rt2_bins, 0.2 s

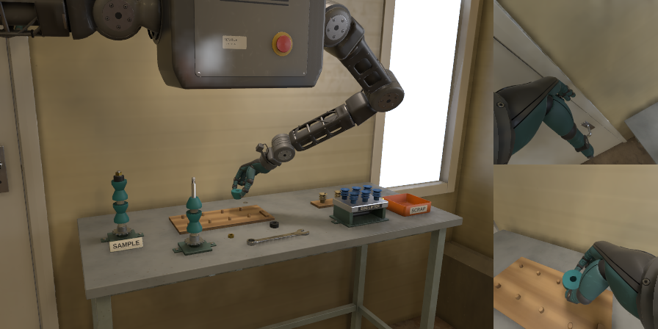R 400 -174 87, -4 49 -87, 100 9 0, 24, tips 15 20 124, 15 73 125, 6 44 66, -10 41 58. L 456 444 598, 0 0 -100, -100 0 0, 96, tips 15 12 123, 21 -106 124, 4 -106 125, -13 -107 122. Base. Camera -863 361 509, 89 -40 -23, -41 -91 1

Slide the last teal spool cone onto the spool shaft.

0 108 151 151 128 130 151 231 128 128 128 128 128 128 128 128 127 128 128 127 128 128 128 128 128 128 0 128 128 128 128 128 128 128 128 128 128 128 128 128 128 128
